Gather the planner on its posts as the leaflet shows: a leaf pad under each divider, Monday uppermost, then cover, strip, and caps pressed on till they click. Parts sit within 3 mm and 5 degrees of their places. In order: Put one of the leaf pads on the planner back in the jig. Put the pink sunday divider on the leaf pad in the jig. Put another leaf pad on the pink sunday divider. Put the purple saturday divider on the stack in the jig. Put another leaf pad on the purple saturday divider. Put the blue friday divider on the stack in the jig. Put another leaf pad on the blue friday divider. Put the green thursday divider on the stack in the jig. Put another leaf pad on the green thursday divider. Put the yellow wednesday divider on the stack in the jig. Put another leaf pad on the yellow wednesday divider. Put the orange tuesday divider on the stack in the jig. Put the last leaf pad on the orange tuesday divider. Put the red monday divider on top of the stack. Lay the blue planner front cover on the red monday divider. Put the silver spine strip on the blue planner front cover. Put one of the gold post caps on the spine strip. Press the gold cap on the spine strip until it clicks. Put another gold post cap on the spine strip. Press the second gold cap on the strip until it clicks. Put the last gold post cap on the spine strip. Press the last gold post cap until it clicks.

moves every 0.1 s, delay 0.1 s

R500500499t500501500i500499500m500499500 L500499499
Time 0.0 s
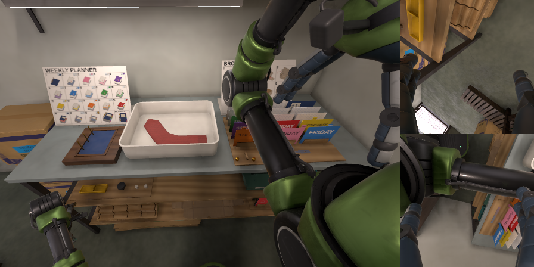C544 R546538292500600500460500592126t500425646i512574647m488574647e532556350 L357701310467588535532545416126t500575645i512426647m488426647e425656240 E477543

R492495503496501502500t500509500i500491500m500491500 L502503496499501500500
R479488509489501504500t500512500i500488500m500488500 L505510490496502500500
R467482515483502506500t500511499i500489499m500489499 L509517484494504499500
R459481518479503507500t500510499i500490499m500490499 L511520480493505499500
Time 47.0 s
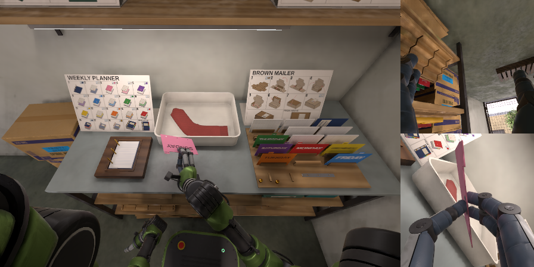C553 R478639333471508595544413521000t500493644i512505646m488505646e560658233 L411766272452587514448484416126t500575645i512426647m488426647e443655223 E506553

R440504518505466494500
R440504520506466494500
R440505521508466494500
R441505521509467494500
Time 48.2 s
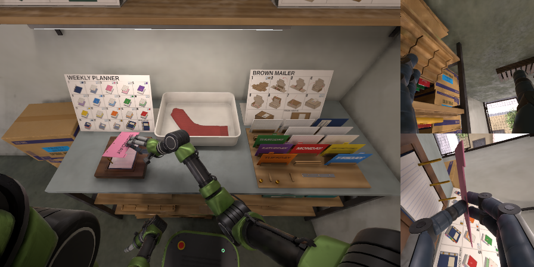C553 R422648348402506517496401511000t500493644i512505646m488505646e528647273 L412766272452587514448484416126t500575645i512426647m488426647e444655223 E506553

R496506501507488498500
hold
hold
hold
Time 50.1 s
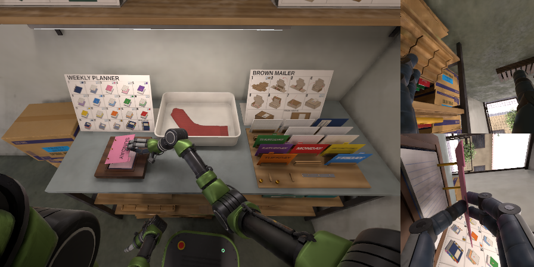C553 R419657349400504500496400500000t500493644i512505646m488505646e525643279 L412766272452587514448484416126t500575645i512426647m488426647e444655223 E506553

R498508499500500488500
R498505499500500487500
R499502499500500490500
hold
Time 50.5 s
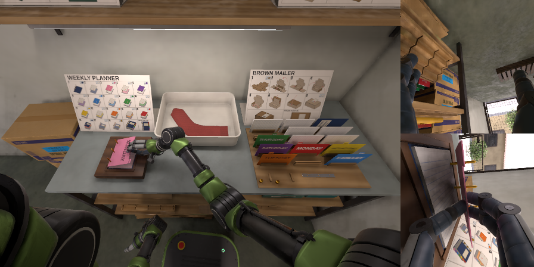C553 R419661349401517500483401500000t500493644i512505646m488505646e523642280 L412766272452587514448484416126t500575645i512426647m488426647e444655223 E506553

hold
hold
R502497499t500514494i500484492m500487494
R505495499t500505498i500494497m500495498
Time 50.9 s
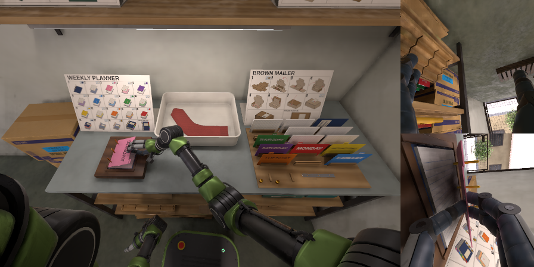C553 R419661349402520500480402501000t500493644i512505646m488505646e522641281 L412766272452587514448484416126t500575645i512426647m488426647e444655223 E506553

R513493499t500499500i500501500m500501500
R522491499499501501500t500498500i500502500m500502500
R533489499495507505500t500498500i500503500m500503500
R541487499489513510500t500497499i500504499m500504499
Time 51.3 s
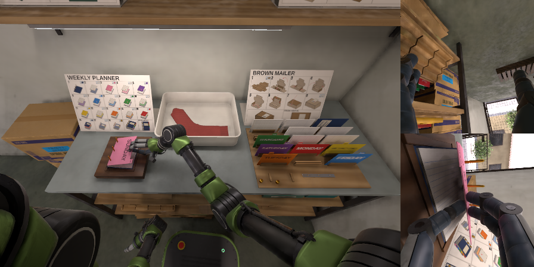C553 R423659349402519500481402501000t500490645i512507647m488507646e524642280 L412766272452587514448484416126t500575645i512426647m488426647e444655223 E506553

R548487500484519514500t500491500i500511500m500510500
R553488500482522516500
R556490501481523517500t500494501m500507501
R558491501481523517500
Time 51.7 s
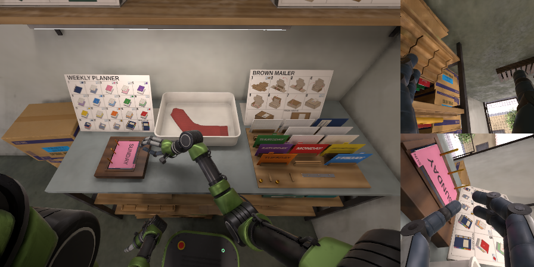C553 R439655350402506520498402521017t500482645i512516646m488516646e535650271 L412766272452587514448484416126t500575645i512426647m488426647e444655223 E506553

R559492502481523517500
R559493502481523517500
R559493502481523517500
R558493502481523517500
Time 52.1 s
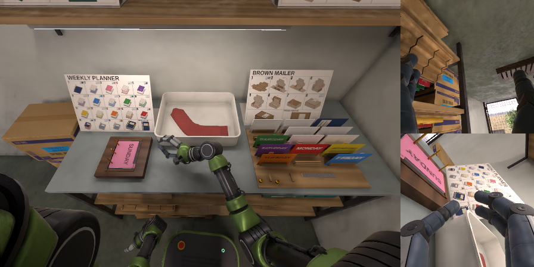C553 R458652351411496545524411539020t500481645i512518647m488518647e546656258 L411766272452587514448484416126t500575645i512426647m488426647e444655223 E506553

R558493503481523517500
R558494502481523517500
R558494502481523517500
R558493502481523517500
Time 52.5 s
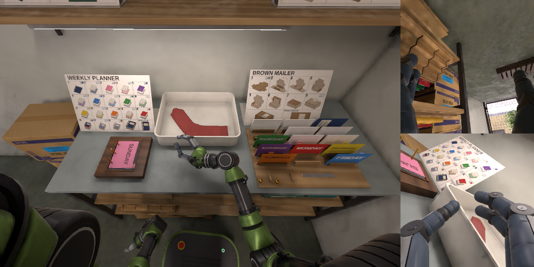C553 R478650353427493568552429547020t500481645i512518647m488518647e553658244 L411766272452587514448484416126t500575645i512426647m488426647e444655223 E506553

R558492503481523517500
R558492503481523517500
R558492503481523517500
R559492503482524516500
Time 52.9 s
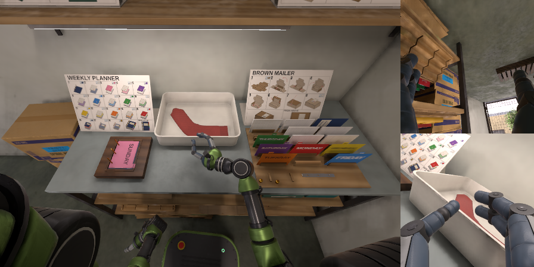C553 R498648355449498586576452544020t500481645i512518647m488518647e556659233 L411766272452587514448484416126t500575645i512426647m488426647e443655223 E506553

R559492503482524516500
R558492503482524516500
R558492503481524517500
R558492502481524517500
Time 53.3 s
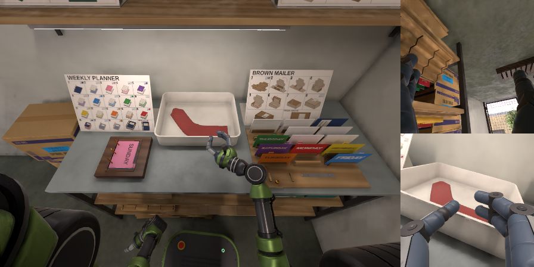C553 R519646356473511596593476529020t500481645i512518647m488518647e556658225 L411766272452587514448484416126t500575645i512426647m488426647e443655223 E506553

R558493502482524517500
R558493501482524517500
R557493501482524517500
R557493501482524516500
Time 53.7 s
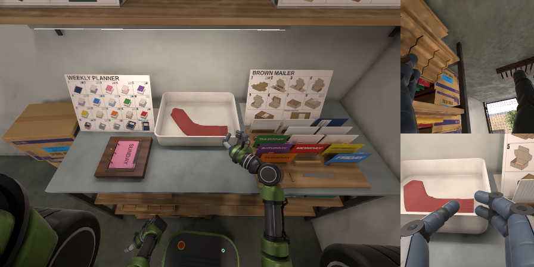C553 R539644357495529596600499505020t500481645i512518647m488518647e554658224 L411766272452587514448484416126t500575645i512426647m488426647e443655223 E506553

R556494500482524516500
R556494500482525516500
R557495500482525516500
R557495501482525516500
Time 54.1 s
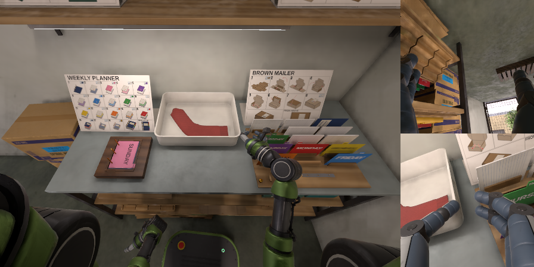C553 R558642357513549586596516476020t500481645i512518647m488518647e553658229 L411766272452587514448484416126t500575645i512426647m488426647e443655223 E506553

R558495502482525516500
R559495502482525517500
R560495503482525517500
R561495504482525516500
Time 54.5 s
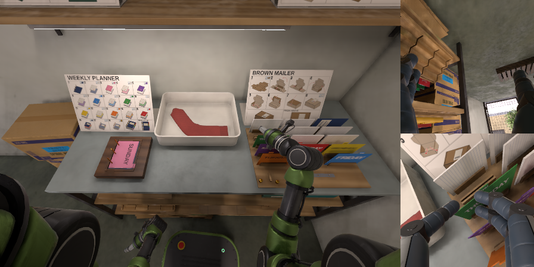C553 R578641357523569568580526447020t500481645i512518647m488518647e556659242 L411766272452587514448484416126t500575645i512426647m488426647e443655223 E506553

R562496505482525516500
R562496507482525516500
R561497507482525516500
R560498508482525516500
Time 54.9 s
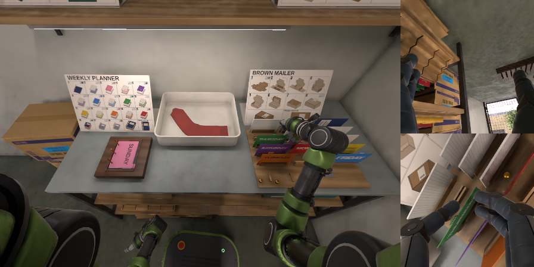C553 R599641359525586545556525421020t500481645i512518647m488518647e565655260 L411766272452587514448484416126t500575645i512426647m488426647e443655223 E506553

R556500508482524516500
R552502508482524516500
R544505508483524516500
R536508506484524515500
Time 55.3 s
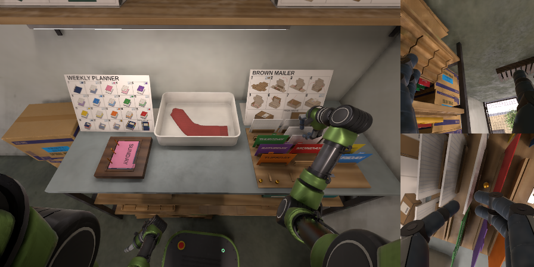C553 R618642361516597520528515405020t500481645i512518647m488518647e578647276 L411766272452587514448484416126t500575645i512426647m488426647e443655223 E506553

R525510504486521514500
R515510503489518512500
R507507501493511507500
R502503500497506503500
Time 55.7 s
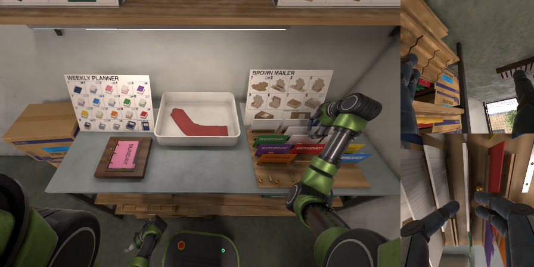C553 R626646362502600502503502400020t500481645i512518647m488518647e586640284 L411766272452587514448484416126t500575645i512426647m488426647e443655223 E506553

hold
hold
hold
hold
hold
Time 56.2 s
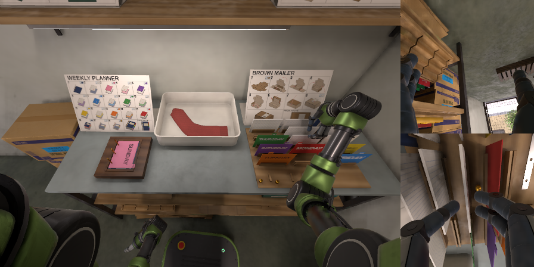C553 R626646363500600500499500400020t500481645i512518647m488518647e587639285 L411766272452587514448484416126t500575645i512426647m488426647e443655223 E506553

hold
R499499499
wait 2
R499508500t500504500i500495500m500495500
R499516500
R499520500t500504500i500495500m500495500
R499517499t500504500i500495500m500495500
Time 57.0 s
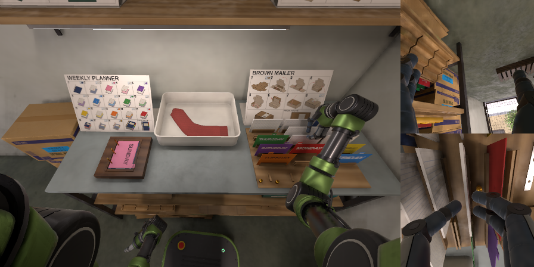C553 R626649363500600500499500400013t500484645i512514647m488514647e586640285 L411766272452587514448484416126t500575645i512426647m488426647e443655223 E506553

R499511499t500504500i500495500m500495500
R499506499t500504500i500495500m500495500
R500502499500500500500t500504500i500495500m500494500
R500499499t500504500i500495500m500495500
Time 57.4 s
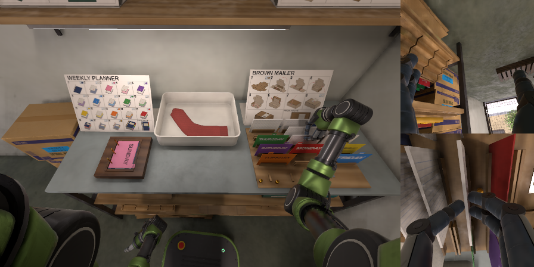C553 R626653363500600500500500400003t500489645i512509647m488509647e585641283 L411766272452587514448484416126t500575645i512426647m488426647e443655223 E506553

R500491499t500503499i500497499m500497499
R499480499t500512494i500491495m500491495
R498468500498497497500t500520488i500485491m500484491
R495460499496494493500t500522487i500483491m500482490
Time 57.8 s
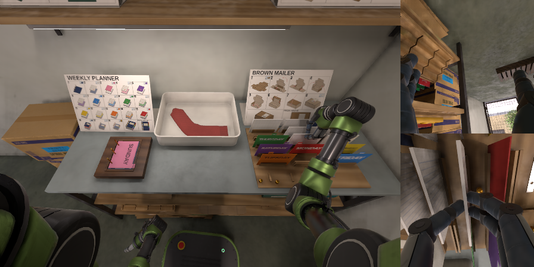C553 R626650363500600500500500400000t500491645i512507646m488507647e585641284 L411766272452587514448484416126t500575645i512426647m488426647e443655223 E506553

R489452498495491484500i500483491
R482445497496489477500t500520489m500482491
R474440495499488472500i500482491
R468438494502489470500
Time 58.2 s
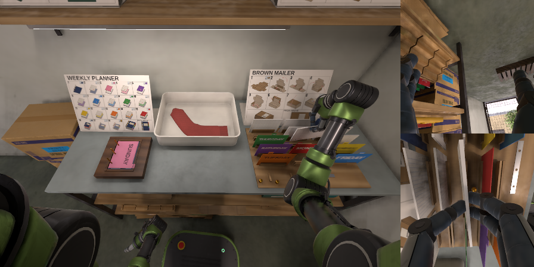C553 R623634362519598496509494401000t500492644i512507646m488506646e584637290 L411766272452587514448484416126t500575645i512426647m488426647e443655223 E506553

R463439493505490469500
R461442492507491469500
R458446492509491469500
R456450492510491470500
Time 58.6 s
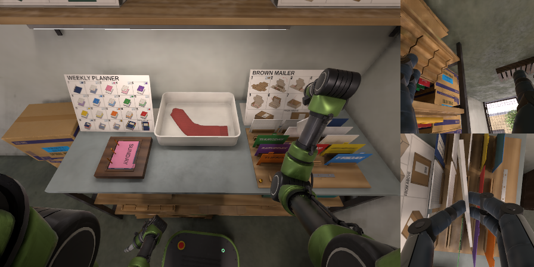C553 R612614360552585506519495402000t500492644i512507646m488506646e574637294 L411766272452587514448484416126t500575645i512426647m488426647e443655223 E506553

R453455492512490470500
R451461492512488471500
R450468492512487471500
R448474492512486472500
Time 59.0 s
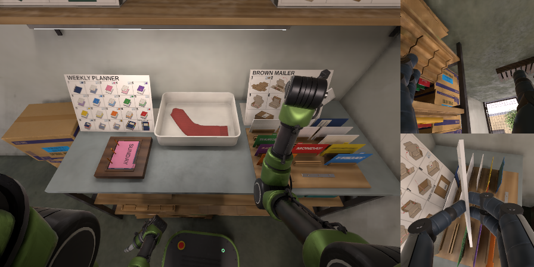C553 R597599359576561524531500405000t500492644i512507646m488506646e560641292 L411766272452587514448484416126t500575645i512426647m488426647e443655223 E506553

R446483493512484472500
R444490493512482473500
R442499494511481474500
R441507494510480475500
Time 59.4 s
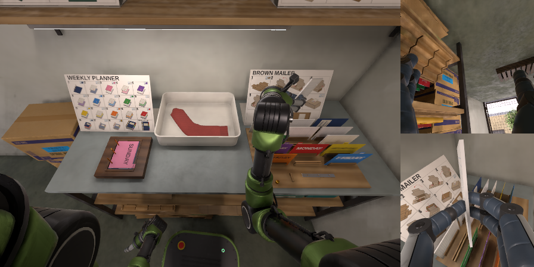C553 R579592357584530546548500412000t500492644i512507646m488506646e549650277 L411766272452587514448484416126t500575645i512426647m488426647e444655223 E506553

R440515495509478475500
R439520495508477476500
R439525495507477476500
R439529496506477477500
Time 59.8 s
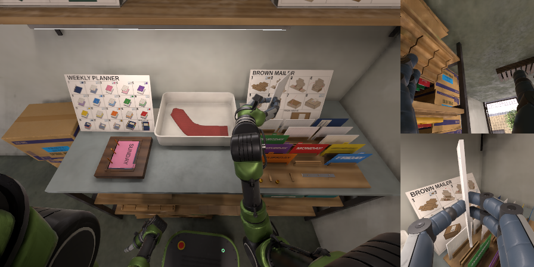C553 R558596356574501567567491426000t500492644i512507646m488506646e549657254 L411766272452587514448484416126t500575645i512426647m488426647e444655223 E506553

R440533497506477477500
R440535497505476478500
R441536497505476479500
R442536497504477479500
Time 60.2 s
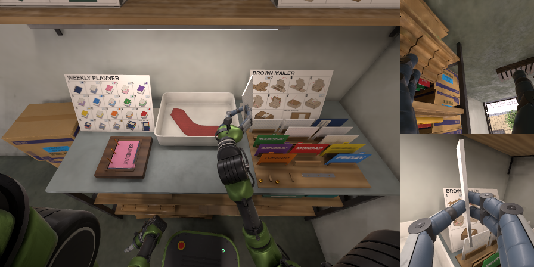C553 R537606356551479583580476445000t500492644i512507646m488506646e556659237 L411766272452587514448484416126t500575645i512426647m488426647e444655223 E506553

R442536498504477479500
R442535498504477479500
R441533498504476478500
R441531497504476478500
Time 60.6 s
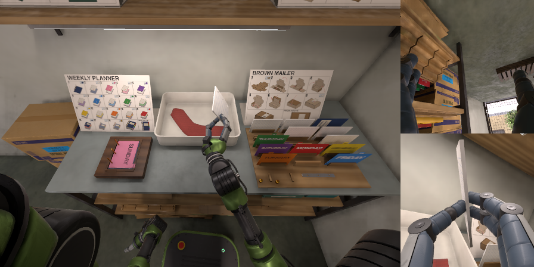C553 R516617355521466592584458465000t500492644i512507646m488506646e561658229 L411766272452587514448484416126t500575645i512426647m488426647e443655223 E506553

R440527497505476477500t500519490m500481490
R439524496505476477500
R438519496505476476500
R437516496505476476500
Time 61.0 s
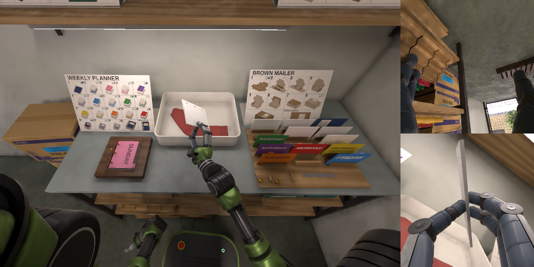C553 R495626354487460591576437484000t500492644i512507646m488506646e561658229 L411766272452587514448484416126t500575645i512426647m488426647e443655223 E506553

R437513495505475476500
R437511495506475476500
R438509495506474477500
R438509495506474477500
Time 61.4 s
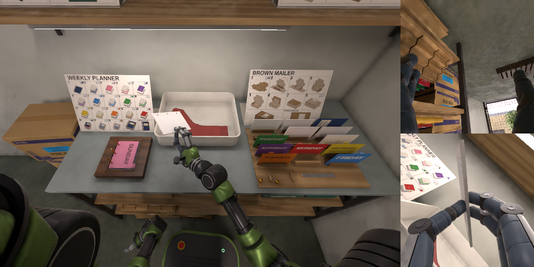C553 R474631352452463580559419497000t500492644i512507646m488506646e557659236 L411766272452587514448484416126t500575645i512426647m488426647e444655223 E506553

R438512496505474478500
R437515496505473479500
R437518497505472480500
R437520497505472481500
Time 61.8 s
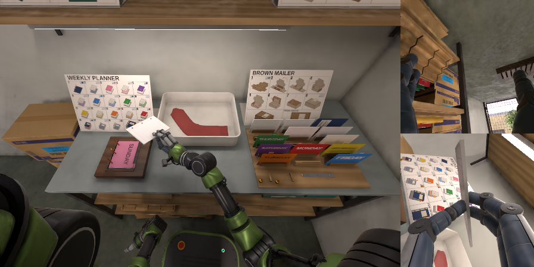C553 R452636351423474559536407506000t500492644i512507646m488506646e548658248 L411766272452587514448484416126t500575645i512426647m488426647e444655223 E506553

R438520498505472481500
R440520498506472482500
R447520499506472483500
R456520499507474485500
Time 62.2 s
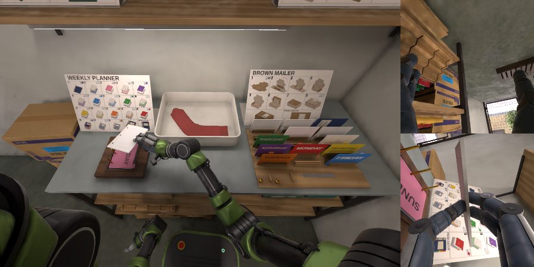C553 R430644349405490529513401507000t500492644i512507646m488506646e536653264 L412766272452587514448484416126t500575645i512426647m488426647e444655223 E506553

R470519500506478487500
R482516500506482490500
R492510499504488494500
R498505499502494497500
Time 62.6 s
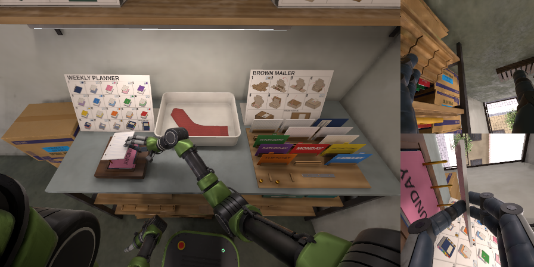C553 R420651349400502504498400501000t500492644i512507646m488506646e526645277 L412766272452587514448484416126t500575645i512426647m488426647e444655223 E506553

R500501499
hold
hold
hold
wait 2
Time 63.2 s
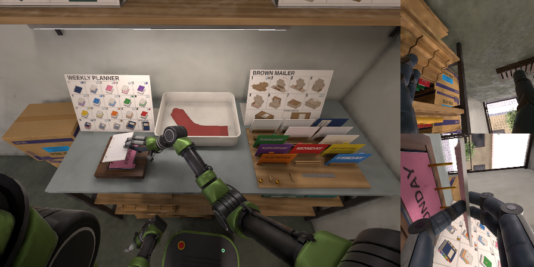C553 R419652349400504501496400500000t500492644i512507646m488506646e525643279 L412766272452587514448484416126t500575645i512426647m488426647e444655223 E506553

R502499499
hold
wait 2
R501503500501500502500
R500508500502500504500
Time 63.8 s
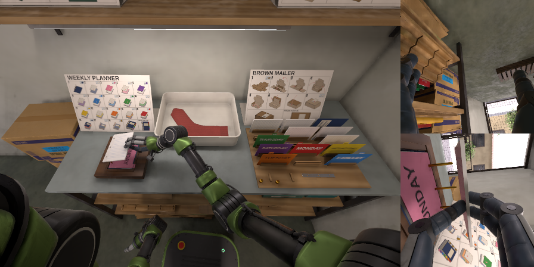C553 R419652349400504501496400500000t500492644i512507646m488506646e525643279 L412766272452587514448484416126t500575645i512426647m488426647e444655223 E506553

R501512500
R501512499t500518491m500480489
R501513499
R501514499501501499500
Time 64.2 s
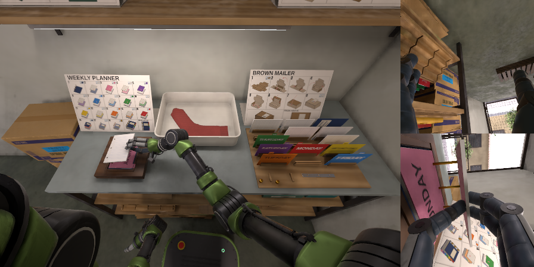C553 R419655349400501501499400499000t500492644i512507646m488506646e526644279 L412766272452587514448484416126t500575645i512426647m488426647e444655223 E506553

R500513499501501495500
R500509499500501491500
R500503499500500492500
hold
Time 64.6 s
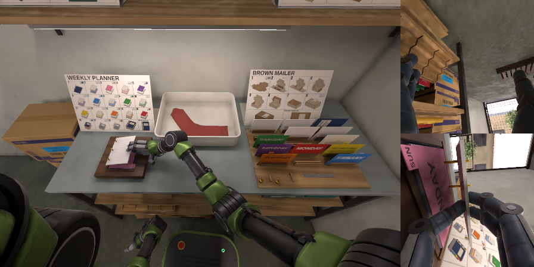C553 R419660349400506502493400498000t500492644i512507646m488506646e525644278 L412766272452587514448484416126t500575645i512426647m488426647e444655223 E506553

hold
hold
R502497499t500514493i500486493m500485492
R505495499t500505498i500495498m500495498
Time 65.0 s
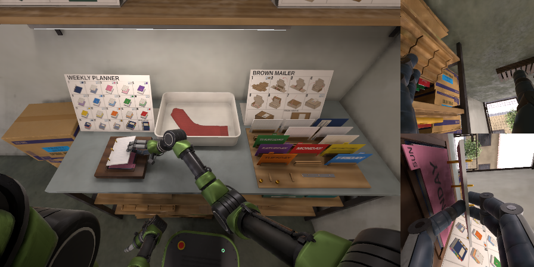C553 R419660349400509501491400498000t500492644i512507646m488506646e525643279 L412766272452587514448484416126t500575645i512426647m488426647e444655223 E506553

R513493499t500499500i500501500m500501500
R521492499499501501500t500498500i500502500m500502500
R529491499495507506500t500497500i500503500m500503500
R532490498491513512500t500497500i500504500m500504500
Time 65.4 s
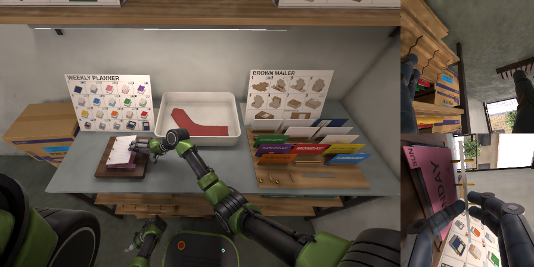C553 R424658349400509502491400499002t500489644i512509646m488508647e527644278 L412766272452587514448484416126t500575645i512426647m488426647e444655223 E506553

R536490498487519517500t500493500i500509500m500510500
R540491499485522519500t500494501
R544492500484523520500t500495501
R546494501484523521500
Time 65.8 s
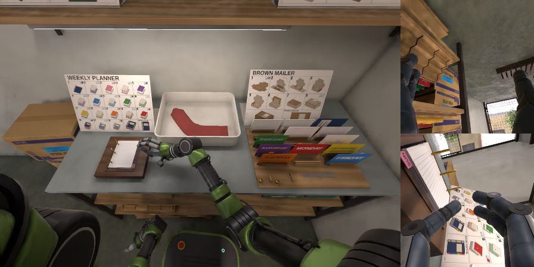C553 R435655350403493523510401513017t500482645i512516646m488517646e536651268 L412766272452587514448484416126t500575645i512426647m488426647e444655223 E506553

R547494501484523521500
R547495502484524521500i500501500
R547495502484524521500
R547495501484524521500
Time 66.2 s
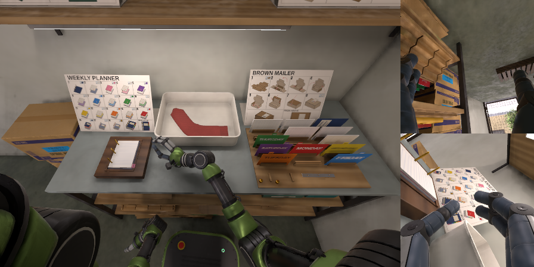C553 R451653351417478551538411525020t500481645i512518646m488518647e546657254 L411766272452587514448484416126t500575645i512426647m488426647e444655223 E506553

R547495501484523521500
R547495502484523521500
R547494502485523521500
R547494502485524521500
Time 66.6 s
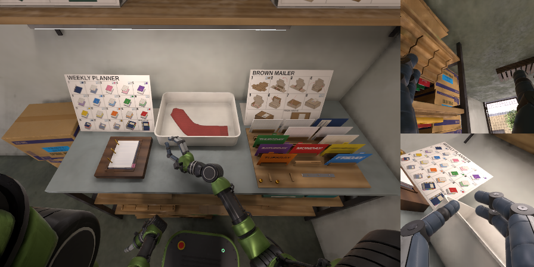C553 R467651353440473575565428526020t500481645i512518646m488518647e553659241 L411766272452587514448484416126t500575645i512426647m488426647e444655223 E506553

R546493502484524520500
R546493502484524520500
R547493502484524520500
R547494502484524520500
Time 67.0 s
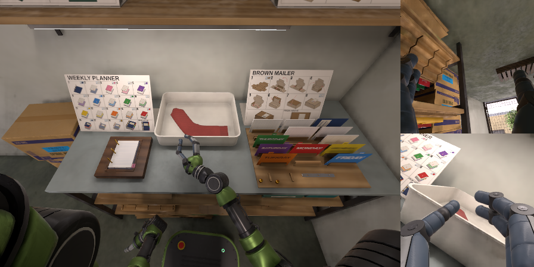C553 R484649354469479593585450517020t500481645i512518646m488518647e558658232 L411766272452587514448484416126t500575645i512426647m488426647e444655223 E506553

R547493502484524521500
R547493502484523521500
R548493502484523521500
R549494501484523521500
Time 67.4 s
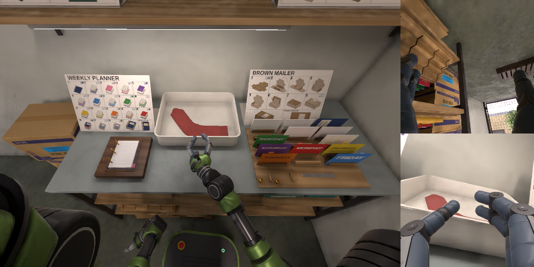C553 R500647355498493600596473500020t500481645i512518646m488518647e562658227 L411766272452587514448484416126t500575645i512426647m488426647e443655223 E506553

R550494501484524521500
R550495500484525521500
R551496499484525522500
R551496498484524522500
